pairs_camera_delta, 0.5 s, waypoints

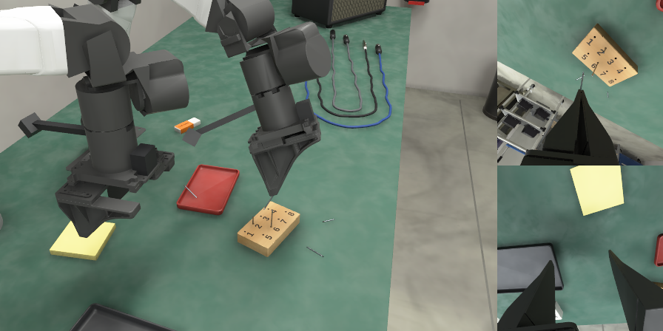R -206 64 623, 0 84 54, 26 -52 81, 75. L 35 34 691, 32 92 24, 16 -30 94, 1. Camera 523, 1 -82 -57

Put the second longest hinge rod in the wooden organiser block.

R: position x=+0 y=+0 z=+0 rotation rx=+0.0 ry=-0.1 rz=+0.0 | L: position x=-10 y=+15 z=+1 rotation rx=+2.6 ry=+18.2 rz=-6.0 grip=-1
